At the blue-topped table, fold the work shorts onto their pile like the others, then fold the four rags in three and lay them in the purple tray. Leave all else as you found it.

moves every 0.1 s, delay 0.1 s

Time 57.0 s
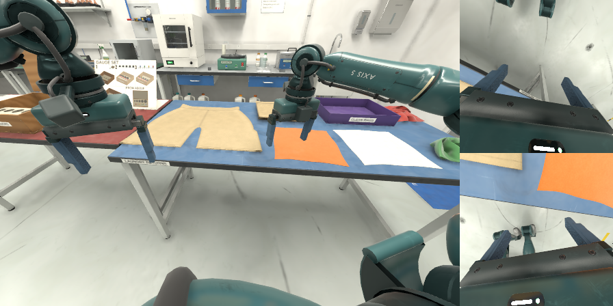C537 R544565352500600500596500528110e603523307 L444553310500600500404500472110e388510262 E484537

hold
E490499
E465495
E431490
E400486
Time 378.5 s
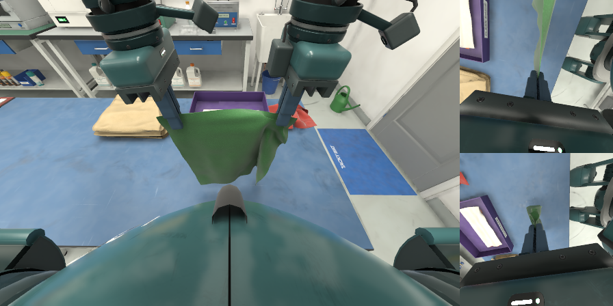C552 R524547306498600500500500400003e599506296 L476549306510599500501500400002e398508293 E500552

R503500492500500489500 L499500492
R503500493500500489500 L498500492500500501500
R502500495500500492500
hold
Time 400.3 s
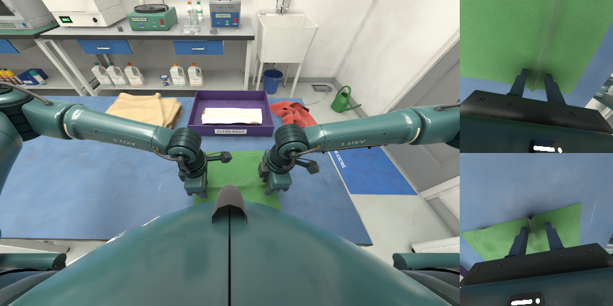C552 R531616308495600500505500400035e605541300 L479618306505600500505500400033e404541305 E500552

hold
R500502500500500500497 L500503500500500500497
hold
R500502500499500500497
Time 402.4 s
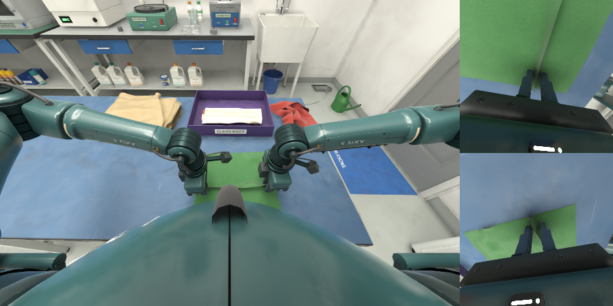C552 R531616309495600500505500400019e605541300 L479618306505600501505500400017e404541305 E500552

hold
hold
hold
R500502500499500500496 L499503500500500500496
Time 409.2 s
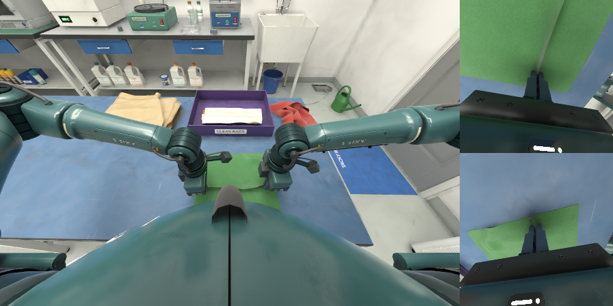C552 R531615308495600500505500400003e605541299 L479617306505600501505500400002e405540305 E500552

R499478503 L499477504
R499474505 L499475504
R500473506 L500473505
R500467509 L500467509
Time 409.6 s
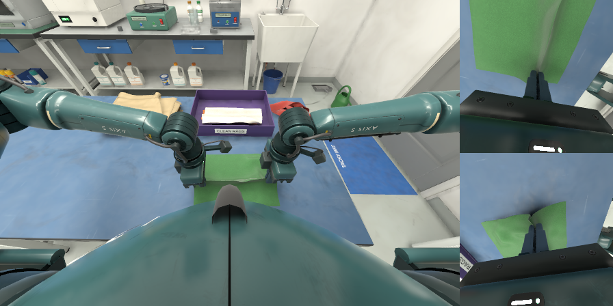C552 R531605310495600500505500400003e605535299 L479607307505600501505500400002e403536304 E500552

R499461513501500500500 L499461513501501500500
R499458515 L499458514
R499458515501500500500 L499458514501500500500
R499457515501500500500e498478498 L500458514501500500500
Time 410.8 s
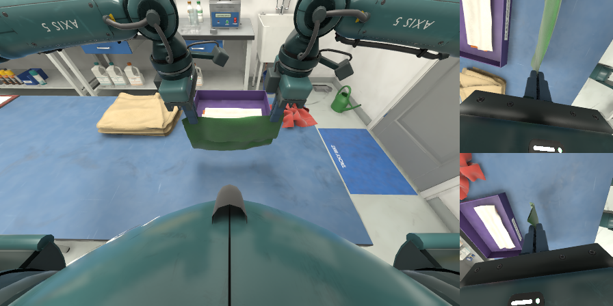C552 R528563332495599513501513401003e601516298 L476564331505599513501513401002e403516300 E500552

R500494534507500500500 L500494534507500500500
R501499537507500500500 L500498537507500500500
R500499537508500500500 L500498537508500500500
R500498536508500500500 L501498536508500500500
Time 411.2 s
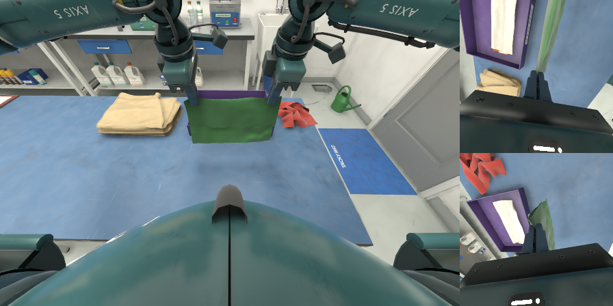C552 R528560346495597522500522403003e598515300 L476561346505597522500522403002e405515301 E500552

R500497536508500500500e491499505 L501498536508500500500
R500498536508500500500e490498505 L500498536508500500500
R500498536508500500500 L500497536508500500500
R500498536508500500500 L500497536508500500500
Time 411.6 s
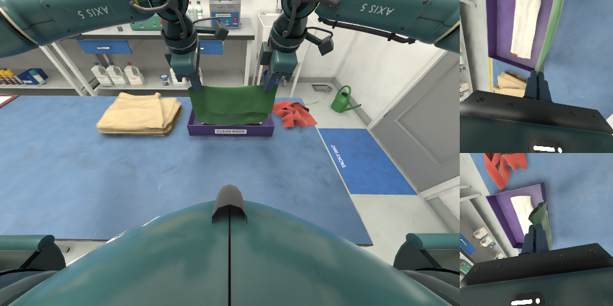C552 R528559361495594533500533406003e594515303 L476560361505594533500533406002e409516304 E500552

R501498536508500500500 L501499536507500500500
R500503531508500500500 L500504531507500499500
R500509526507500500500 L500509526507500499500
R500512524507500500500 L500511524508500500500
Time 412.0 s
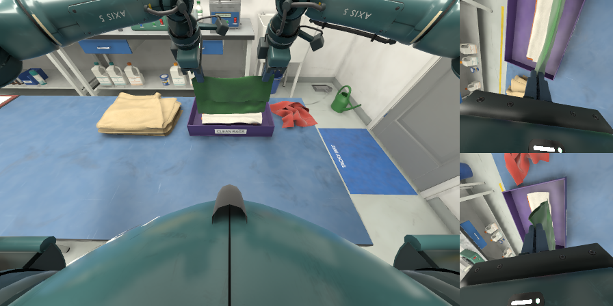C552 R528559375495590543500543410003e590516305 L476561375505590543500543410002e413517306 E500552

R500512523507500500500 L501511523507500500500
R500511517506500500500 L501511517505500500500
R500510511504500500500 L499511511504499500500
R500510508503500500500 L500510508504500500500
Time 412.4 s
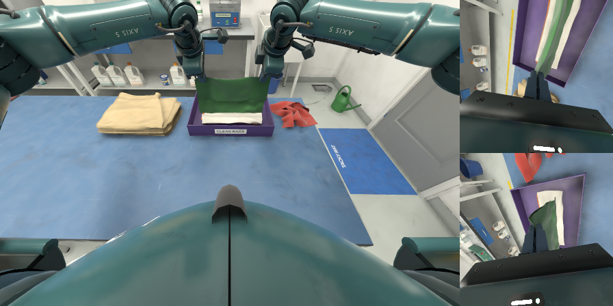C552 R528564384495586550500550414003e588520307 L476566384505586550500550413002e416521308 E500552

R500510507503500500500 L500510507503500500500
R500507504 L500506505
hold
hold
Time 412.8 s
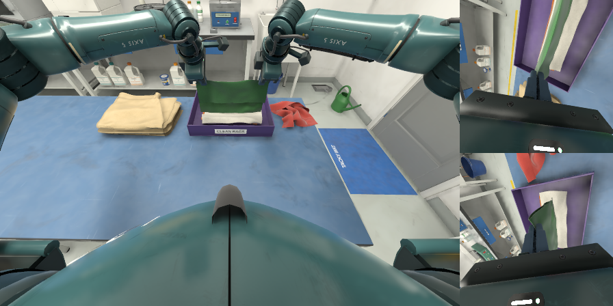C552 R528567386495585553500553415003e587522308 L476569386505585553500553415002e416523309 E500552

R500499500
hold
hold
R500500500
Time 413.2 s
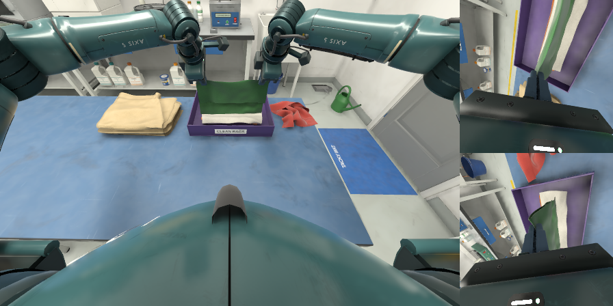C552 R528567386495585553500553415003e587522308 L476569386505585553500553415002e416523309 E500552

hold
hold
hold
hold
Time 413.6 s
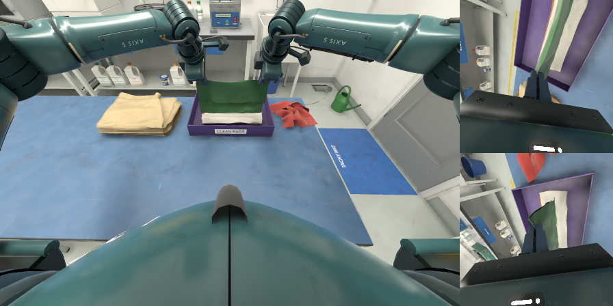C552 R528567386495585553500553415003e587522308 L476569386505585553500553415002e416523309 E500552

hold
hold
hold
hold
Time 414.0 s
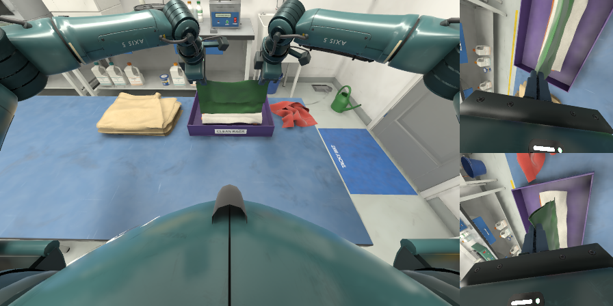C552 R528567386495585553500553415003e587522308 L476569386505585553500553415002e416523309 E500552

hold
hold
hold
hold
hold
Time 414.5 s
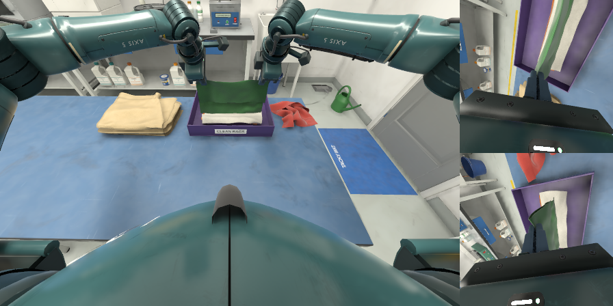C552 R528567386495585553500553415003e587522308 L476569386505585553500553415002e416523309 E500552

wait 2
R500501500 L500501500
R500507500501500500500 L500507500501500500500
R500513500502500500500 L500513500502500500500e497502499
R500516500503500500500 L500517500503500500500
R500517501503500500500 L500516502503500500500
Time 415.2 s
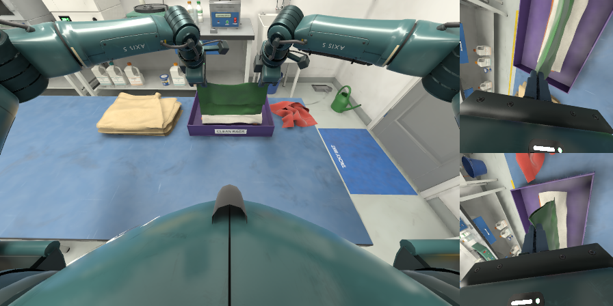C552 R528570386495584554500554416003e588523308 L476572386505584554500554416002e416524309 E500552

R500519507503500500500 L499518508503500500500
R500520515504499500500 L500519515504500500500
R500520519504499500500 L501521519504500500500
R500520519504500500500 L501521520504500500500
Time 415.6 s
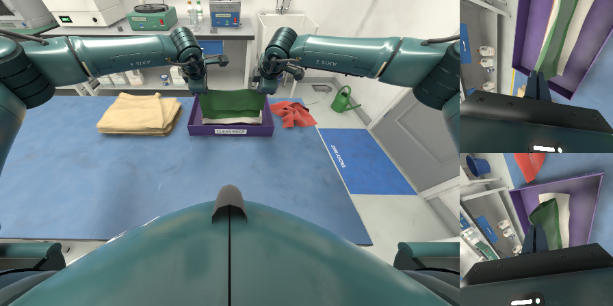C552 R528578390495581558500558419003e587527309 L476579389505581558500558419002e416528310 E500552

R500520519505500500500 L500520519505500500500
R499519519506500500500 L499519519506500499500
R500519520506500500500 L500519520506500499500
R500518518506500500500 L500519519505500500500
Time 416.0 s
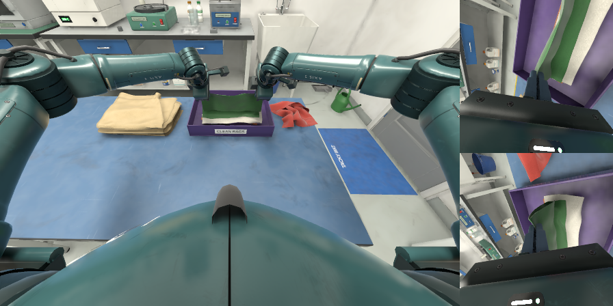C552 R528586398495577563500564423003e583533311 L476588398505577564500564423002e420534311 E500552

R501513511504500500500 L501513511504500500500
R500508501 L500507501
R499504489 L500504488
R500505480e513496496 L499504480
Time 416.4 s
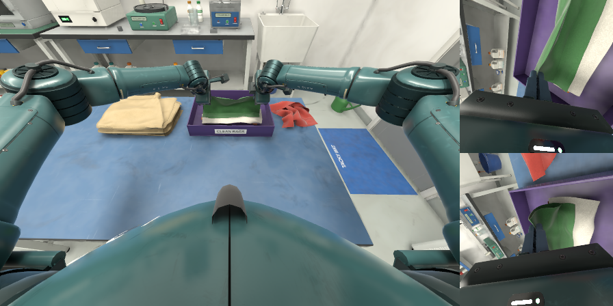C552 R528592403495574568500568426003e581537312 L476594402505573568500568427002e423538312 E500552

R501505480499500500500 L499505481499500500500
R500506485 L500507485
R500508488498500500500 L500509488498500500500
R500509489498500500500 L500508489498500500500
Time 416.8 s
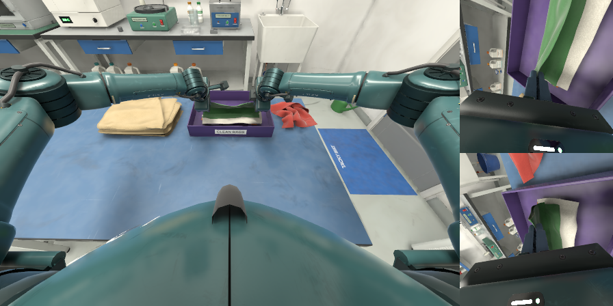C552 R528595395495574567500567426003e585537310 L476597395505574567500567426002e418538311 E500552

R500511490498500500500 L500510490498500500500
R500514491 L500514492
R500515492499500500500 L500515493499500500500
R500513493498500500500 L500514493498500500500
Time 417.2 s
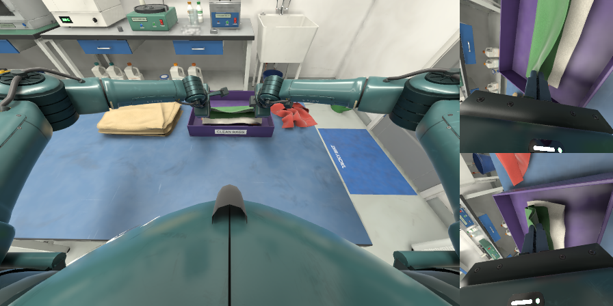C552 R528600391495576565500565424003e587539310 L476601391505575565500566424002e416540310 E500552

R500508496 L500508495
hold
hold
hold
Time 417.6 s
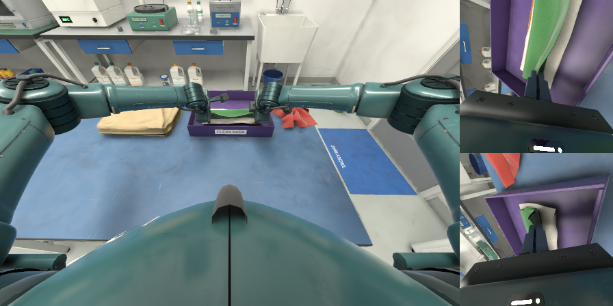C552 R528603389495577564500564423003e587540309 L476605389505577564500564423002e416541310 E500552

hold
hold
hold
L501499500
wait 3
R500501496499500500500 L500501496499500500500
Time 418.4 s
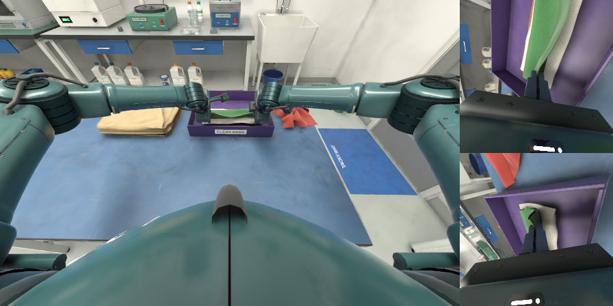C552 R528603389495577564500564423003e587540309 L476605389505577564500564423002e416541310 E500552

R500501493497500500500 L500501493497500500500
hold
hold
hold
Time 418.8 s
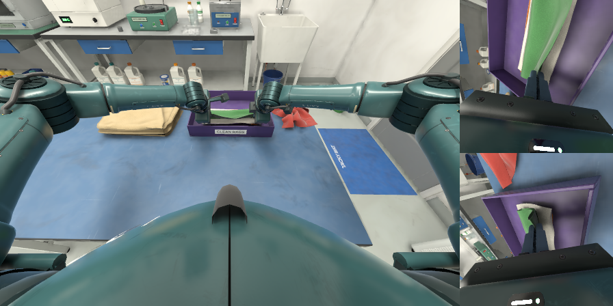C552 R528603387495578562500562422003e588540309 L476605387505578562500562422002e416541310 E500552

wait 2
R500500499499500500505 L500500500499500500506
R500499499499500500509 L500500499499500500509
R500499500499500500500 L500499499499500500500
R500499500499500500506 L500499499499500500506
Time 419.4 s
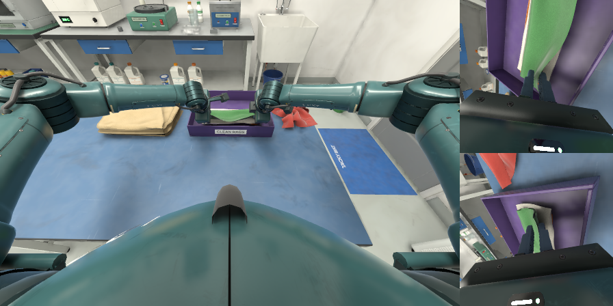C552 R528603387495579561500561421012e588540309 L476605387505579561500561421011e416541310 E500552

R500499500499500500500 L500499500499500500500
R500499499499500500500 L500500499498500500500
R500500496498500500500 L500500496
R500501493 L500501493498500500500
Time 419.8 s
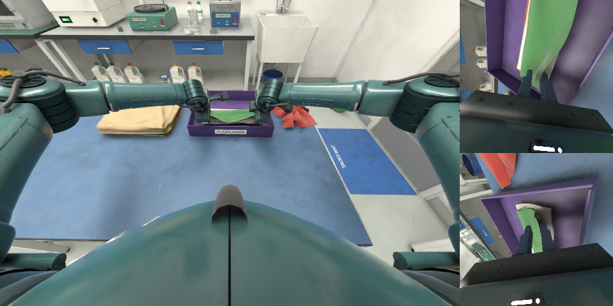C552 R528603387495580560501560420018e588540309 L476605386505580560500560420017e416540310 E500552

R500502492498500500500 L500502491
R500502491498500500503 L500502491498500500503
R500502491498500500500 L499503491498500500500
R500500491498500500504 L500500492497500500503
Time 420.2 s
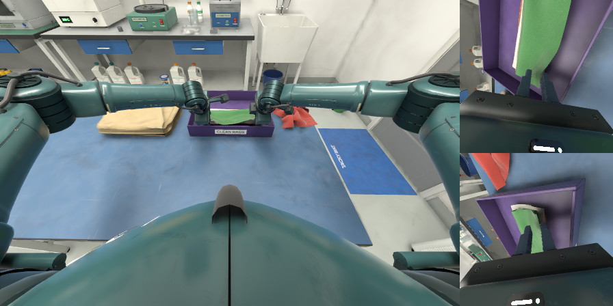C552 R528604383495582557500558418021e589539309 L476605383505582557500558418020e415540310 E500552

R500490492494500500500 L500490492494500501500
R500478494491501500504 L501478493491500501503
R500472495489501500500 L501472494489500500500
R500472495488500500503 L500472494489500500503
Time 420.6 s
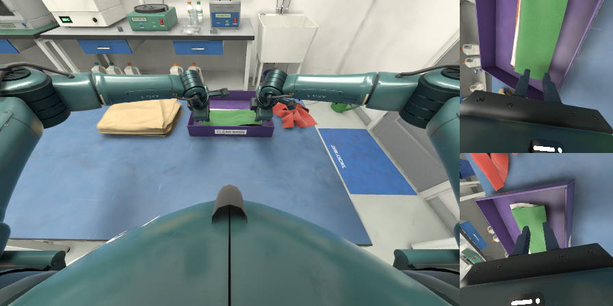C552 R528598380495587549500550413027e589536309 L476600380505587549500549413026e414537310 E500552

R500472495488500500500 L500472495489500500500
R500473495490500500500 L500474495489500500500
R500483496494500500500 L500483497493500500500
hold
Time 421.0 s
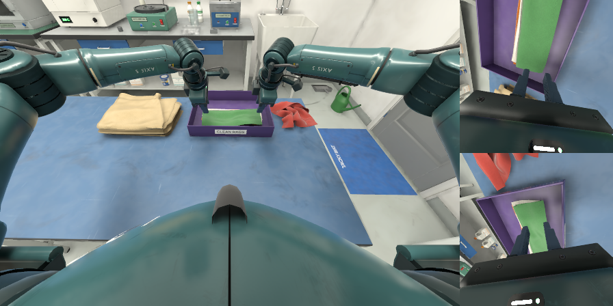C552 R528586378495593535500536407030e587530309 L476588377505594535500535406029e416531310 E500552

R500501500499500500500 L500500500
hold
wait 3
R501500500
L499501500
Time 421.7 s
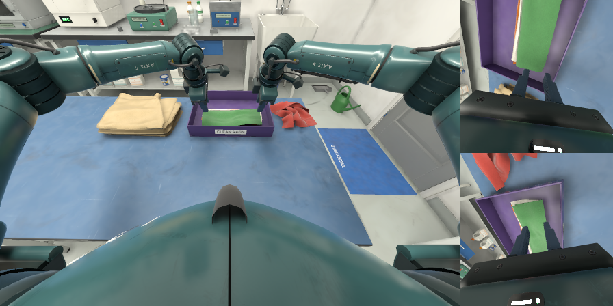C552 R528586377495594534500534406030e587530309 L476588377505594534500535406029e417530310 E500552

hold
hold
hold
R517496503500501499505 L501497490497501497503
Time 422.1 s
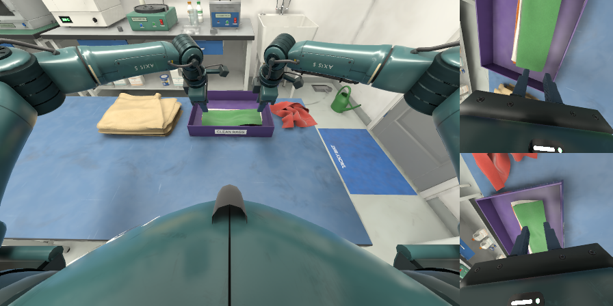C552 R528586377495594534500534406030e587530309 L476588377505594534500535406029e416531310 E500552

R535491505499501498510 L501495479494502494500e486496494
R543488506499501498500e520492489 L500493474493502493500
R541489506499501498504 L500493474493502493500
R541489506499501498500 L500494475493502492500
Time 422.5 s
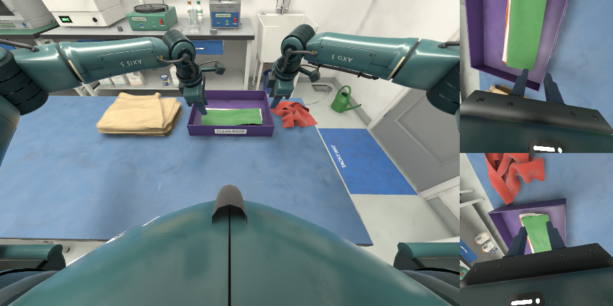C552 R542582380497594533500533406043e593528306 L476585369513595527501527404032e411529308 E500552

R541491506499500498500 L501495475493502492504
R539495507500500498500 L501496474493502493500
R537501507501500499504 L501497473493502492500
R535504507 L500498473493501492500
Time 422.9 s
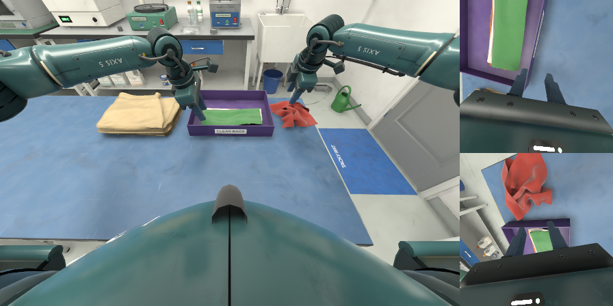C552 R559579382500594533501533406047e599527302 L477583358525595517500518402036e404530304 E500552

R535504508 L500498473493501492503
R535504508 L501498473493501492500
R533504507501501500500 L501499475493501493500
R521502505 L500499484496501495500
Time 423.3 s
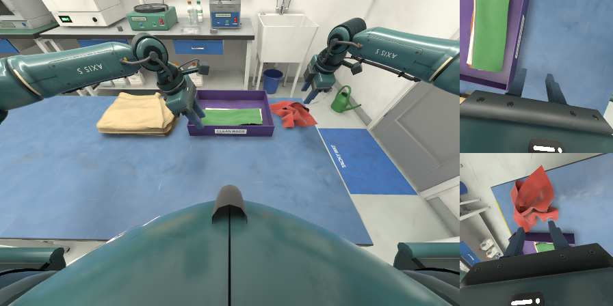C552 R574581386500594533500533406048e604529299 L477582346536593507501508400039e397533300 E500552

R508501502501500499503
hold
R500500500500500500500
hold
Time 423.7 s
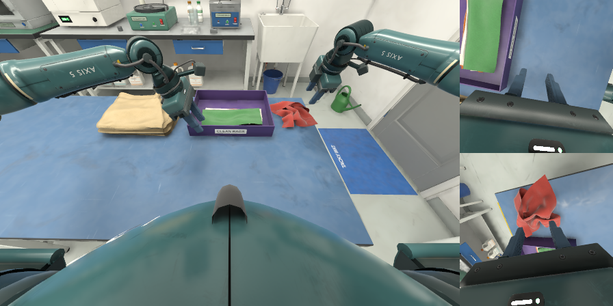C552 R577581386500594534500534406051e606529298 L477582344539592505500506400039e394534298 E500552

hold
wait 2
R510507498505497501497
R520514496511493502500
R526517495513492502500
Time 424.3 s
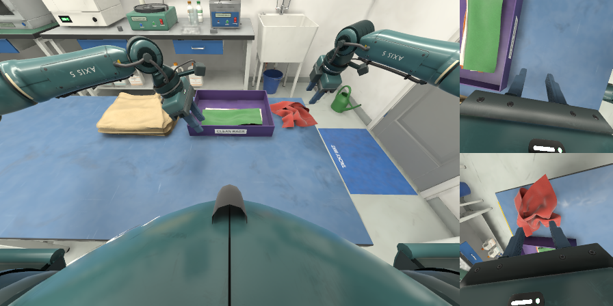C552 R579582386499593537502537407048e608530297 L477582344539592505500505400039e395534298 E500552

R525516496513492502500
R524516496513492502500
R524516496514492502500
R525516496514492502497
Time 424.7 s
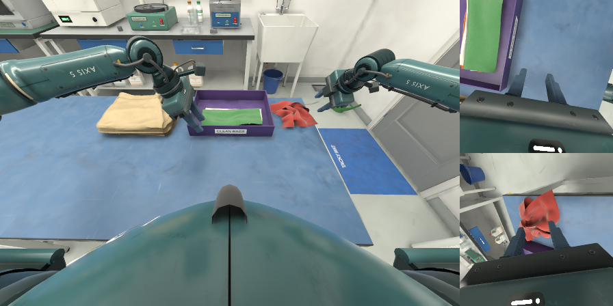C552 R589589384491584554511554417048e619536285 L477582344539592505500505400039e394534298 E500552

R525517496513492503500
R524517496513492503496
R523518496512492502500
R513524500508495501500
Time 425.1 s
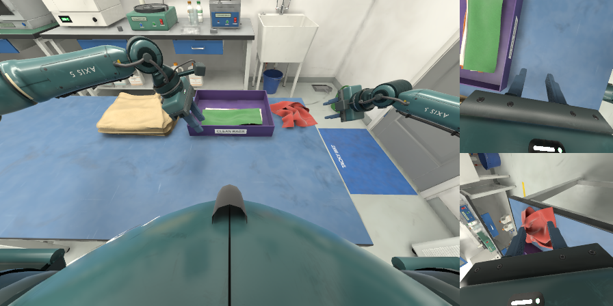C552 R600596383481571568517570431044e626542274 L477582344539592505500505400039e394534298 E500552

R502532504e495510508
R495536507
R496534507
R497522503
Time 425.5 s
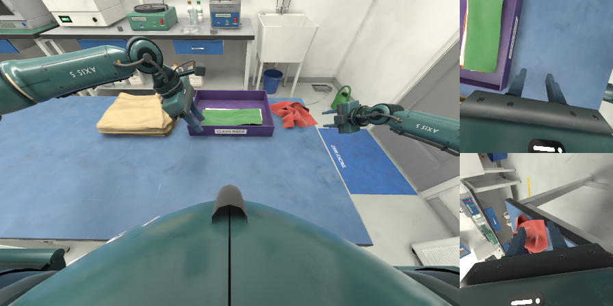C552 R602609384477566572520575437044e625547275 L477582344539592505500506400039e394534298 E500552

R499508501
L500500499
hold
hold
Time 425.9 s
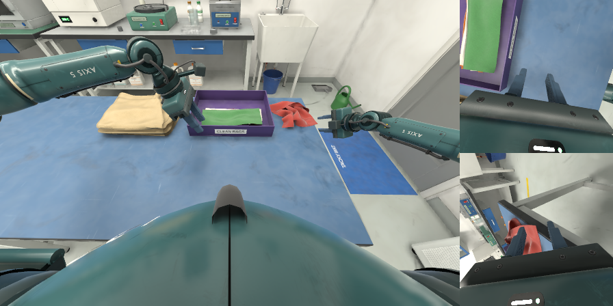C552 R602614385477566572519575437044e623550277 L477582344539592505500506400039e394534298 E500552

hold
R499499500
hold
hold
hold
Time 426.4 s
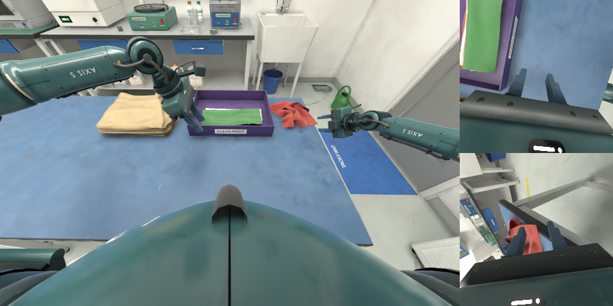C552 R601614385477566572520575437044e623550277 L477582343539592505500506400039e394534298 E500552

R498504509
R495508516
R494507517
R497503513
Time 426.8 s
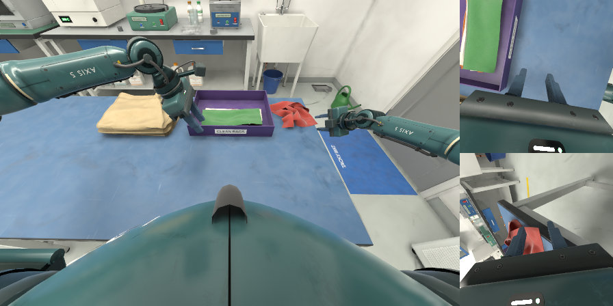C552 R600616389477566571519575437044e621552280 L477582343539592505500505400039e394534298 E500552

R497500511
R497499509500500499497
R498495506
R500491503
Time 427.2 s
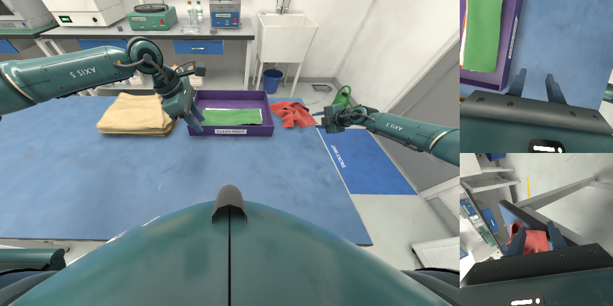C552 R599616394478567571520575437041e617553285 L477582343539592505500506400039e394534298 E500552

R499488501
R499488500501500501495
R499488500
R498488500500500501494
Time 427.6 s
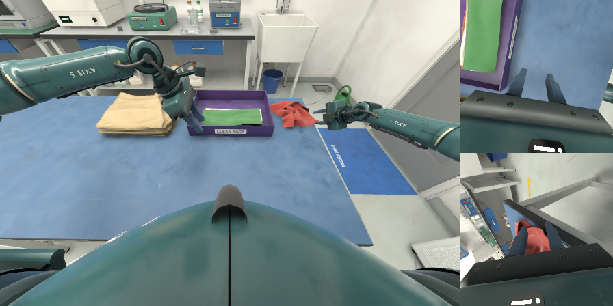C552 R599612394477566572520575437036e618551284 L477582343539592505500505400039e394534298 E500552

R497494498
R495501496500500500494
R493502495
R493502495
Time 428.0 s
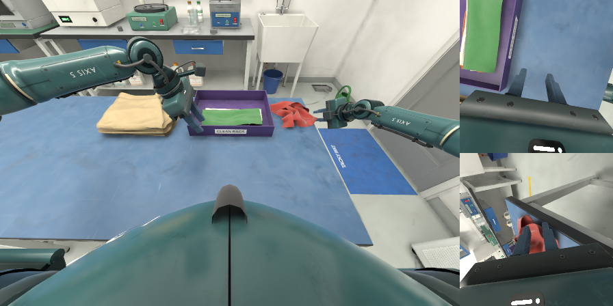C552 R597610393477566572519575437024e619550284 L477582343539592505500505400039e394534298 E500552

hold
hold
hold
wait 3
R500501500
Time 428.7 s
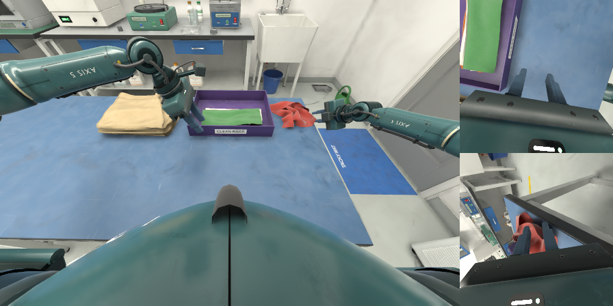C552 R596610392477566572519575437024e619549283 L477582343539592505500506400039e394534298 E500552

hold
R500500500
hold
R500500500500500500495
R499501501
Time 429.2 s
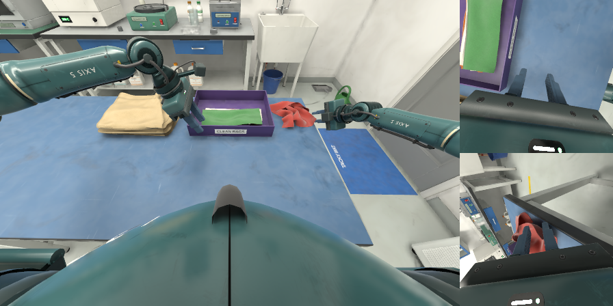C552 R596610392477566572520575437024e619549283 L477582343539592505500506400039e394534298 E500552

R498501502500500500495
R498502503
R498502503500500500493
R498502501500500500493
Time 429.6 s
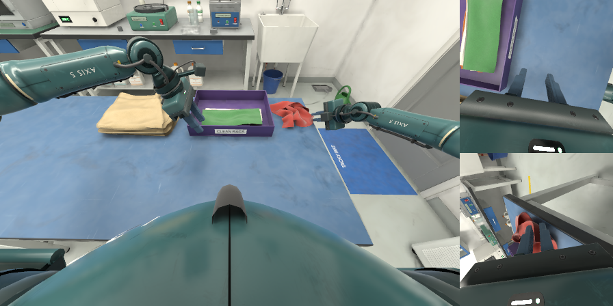C552 R595611393478566572519575437014e619550284 L477582343539592505500506400039e394534298 E500552

hold
R500500500500500500495
hold
hold
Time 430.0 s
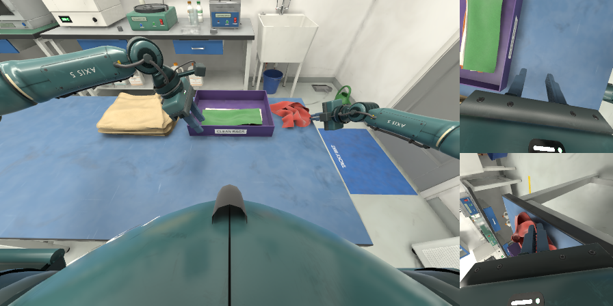C552 R595611393478566572519575437002e618550284 L477582343539592505500506400039e394534298 E500552

hold
hold
hold
R496488499498502499500 L500498499499500497500
R490476499496504499500 L499495497498500495500
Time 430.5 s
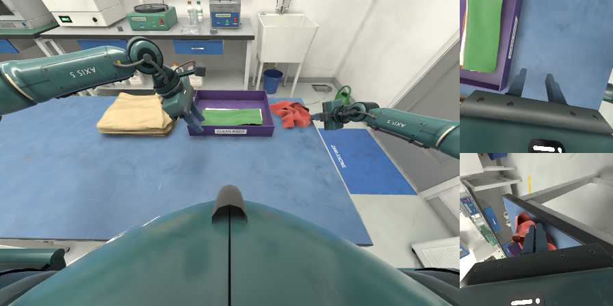C552 R595611393478566572519575437002e618550284 L477582343539592505500505400039e394534298 E500552

R487469499496504499500 L498494496497500493500
R488471499495504499500 L499494496497500493500
R489471499495505499500e498479505 L500494496498500493500
R487470499496505499500e498480504 L500493496498501493500
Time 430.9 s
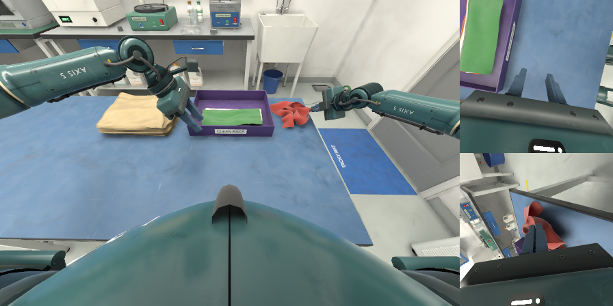C552 R590599393483571568516570431002e619542285 L477580342548588502501502400039e391536295 E500552

R488464496496504499500 L499493496498501492500
R491459494495504499500 L499491496499501491500
R493455493496504500500 L499489495500501491500
R492455492496504500500 L499489495500501491500
